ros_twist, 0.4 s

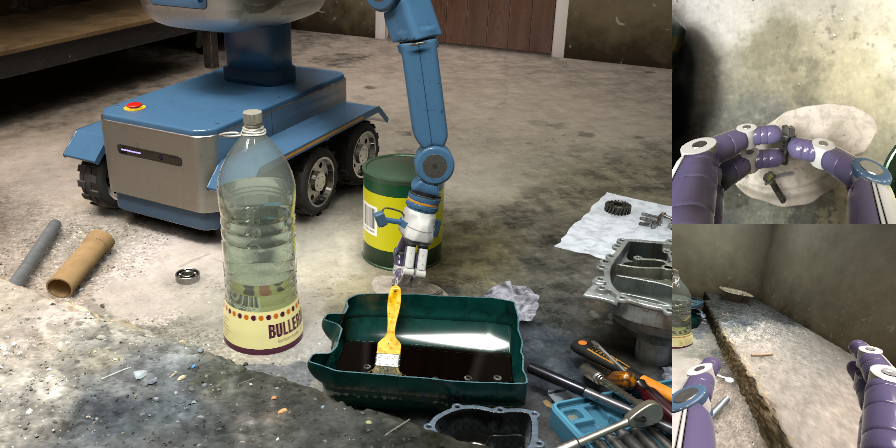R 577 -319 405, 64 76 -10, 74 -59 32, 126, tips 0 -75 146, 12 74 147, -12 74 147. L 274 591 37, 24 -13 -96, -75 -66 -9, 4, tips 0 12 130, 12 -10 132, -12 -8 129. Camera 1499 1211 748, -78 -48 -40, -52 85 -1

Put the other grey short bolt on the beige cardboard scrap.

right_twist: {linear: {x: 0.000, y: 0.000, z: 0.000}, angular: {x: 0.00, y: 0.00, z: 0.00}}
right_gripper: {position: 0.126}
right_thumb: {thumb_x: 0.000, thumb_y: 0.000, thumb_z: 0.000}
right_index: {index_x: 0.000, index_y: 0.000, index_z: 0.000}
right_middle: {middle_x: 0.000, middle_y: 0.000, middle_z: 0.000}
left_twist: {linear: {x: -0.007, y: -0.005, z: -0.047}, angular: {x: 0.06, y: 0.02, z: -0.11}}
left_gripper: {position: 0.000}
left_thumb: {thumb_x: 0.000, thumb_y: 0.000, thumb_z: 0.000}
left_index: {index_x: 0.000, index_y: 0.000, index_z: 0.000}
left_middle: {middle_x: 0.000, middle_y: 0.000, middle_z: 0.000}
